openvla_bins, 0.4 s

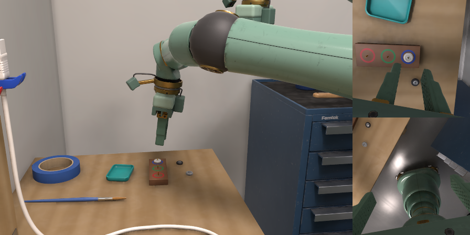R 186 -148 861, 0 96 29, 61 -23 76, 110. L -38 50 888, -13 94 31, 11 -30 95, 31. Camera 387, 0 -96 -29

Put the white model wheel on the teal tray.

128 128 128 128 128 128 255 121 137 128 128 128 128 72
